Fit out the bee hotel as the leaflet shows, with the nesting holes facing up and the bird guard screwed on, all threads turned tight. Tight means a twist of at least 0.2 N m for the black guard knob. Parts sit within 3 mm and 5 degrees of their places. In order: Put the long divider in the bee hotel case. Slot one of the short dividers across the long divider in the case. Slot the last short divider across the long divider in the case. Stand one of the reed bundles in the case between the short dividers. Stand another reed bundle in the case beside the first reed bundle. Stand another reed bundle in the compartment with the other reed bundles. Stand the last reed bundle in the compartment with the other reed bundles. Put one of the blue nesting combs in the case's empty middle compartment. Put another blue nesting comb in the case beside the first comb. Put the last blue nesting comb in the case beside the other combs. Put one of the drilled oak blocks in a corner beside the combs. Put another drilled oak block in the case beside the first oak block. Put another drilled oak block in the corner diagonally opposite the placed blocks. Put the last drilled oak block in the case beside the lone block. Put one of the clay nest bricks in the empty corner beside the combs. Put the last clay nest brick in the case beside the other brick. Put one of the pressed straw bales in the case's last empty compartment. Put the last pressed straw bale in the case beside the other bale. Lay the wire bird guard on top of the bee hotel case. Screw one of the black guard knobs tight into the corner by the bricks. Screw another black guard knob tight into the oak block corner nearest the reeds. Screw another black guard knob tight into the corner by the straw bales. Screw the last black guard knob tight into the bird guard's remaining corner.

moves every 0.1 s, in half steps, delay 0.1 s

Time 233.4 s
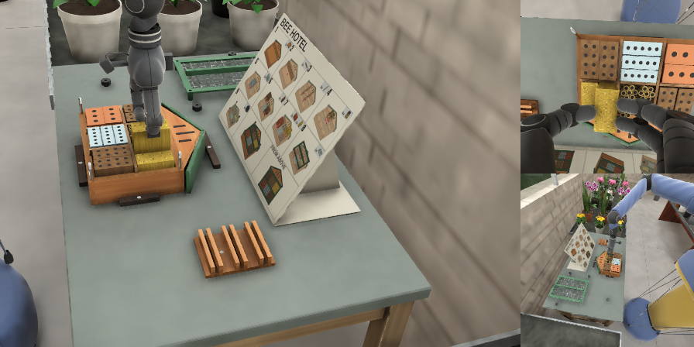C537 R453657497501600497469503595028t500472660i515523660m485523660e430524403

R498508500
R498506502
R497508503
R496510501
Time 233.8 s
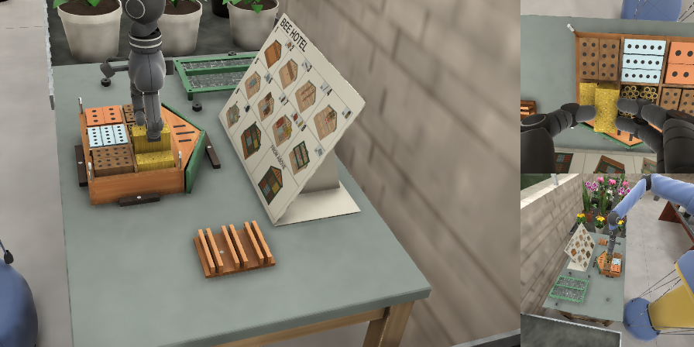C537 R453659497501600497469503595028t500472660i515523660m485523660e431524404

R498508500
R498506502
R498508502
R496508501
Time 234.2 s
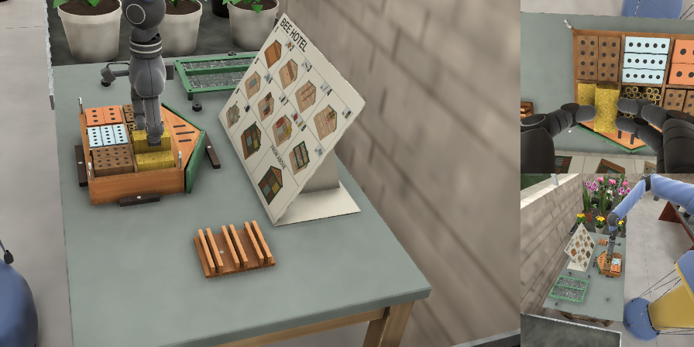C537 R453662497501600497469503595028t500472660i515523660m485523660e432525405

R496508501
R496508501
R498508500
R498508500
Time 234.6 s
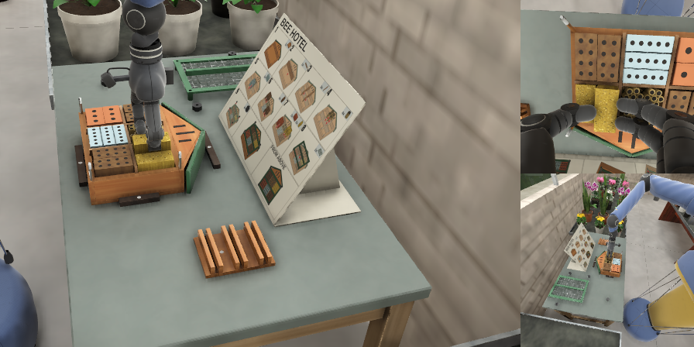C537 R453664497501600497469503595028t500472660i515523660m485523660e432526405

R498508502t500518489i500488495
R498508502
R496506501
hold
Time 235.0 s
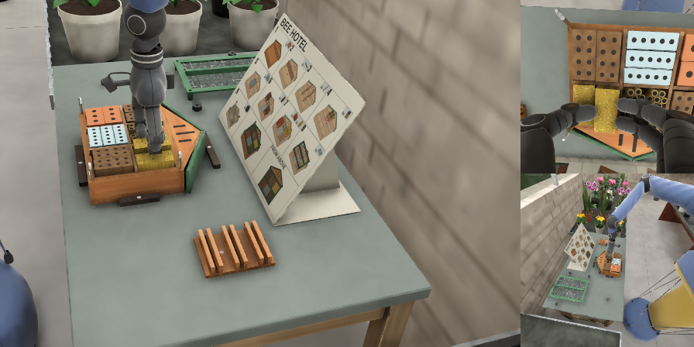C537 R453667497501600497469503595028t500473659i515523661m485523661e432527406

hold
R498496500
hold
Rt500510495i500493497m500492497
R498498500t500501500i500499500m500499500
Rt500499500i500501500m500501500
Rt500497500i500503500m500503500
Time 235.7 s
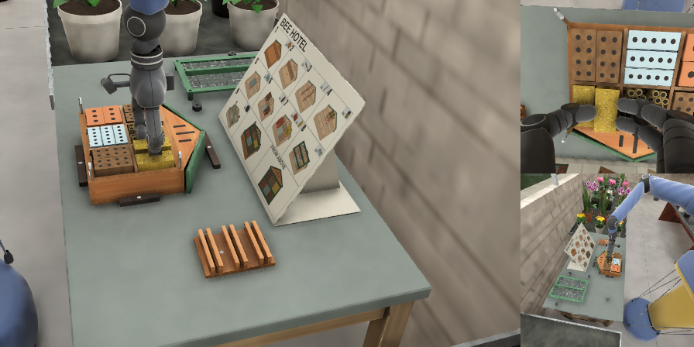C537 R453667497501600498469503595029t500472660i515523661m485523661e432528406

Rt500496500i500505500m500505500
R496494501t500495500i500507500m500507500
R500490508t500498499m500505499
R505482523i500503499
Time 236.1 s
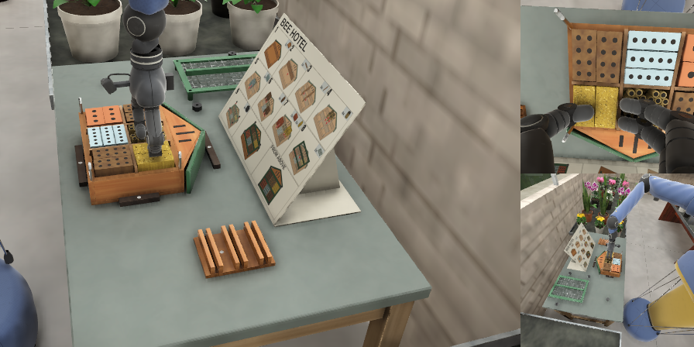C537 R453667497501600498469503595038t500468659i515529661m485529661e432527406

R513480548
R521486577e542496563
R527494596e554496589
R531498606
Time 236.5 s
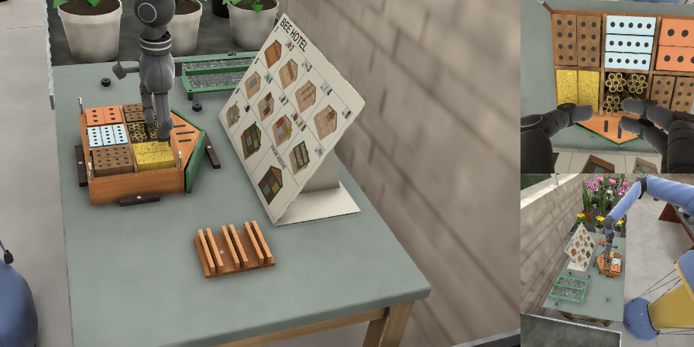C537 R457664509501600498469502595040t500468658i515530660m485530660e438527414

R531498606t500501500
R531498604502500500500
R530500602e536508592
R531500606e533508595
